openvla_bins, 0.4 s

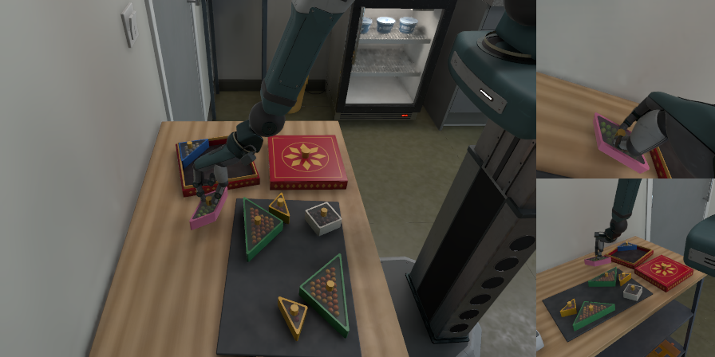R -139 45 887, -11 91 41, -96 -21 19, 4, tips 15 33 124, 16 59 125, 6 44 65. Base. Camera 1564, 2 -74 -67

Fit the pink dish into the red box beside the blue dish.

127 150 148 128 128 128 0 128 128 128 128 128 128 128 128 128 128 128 128
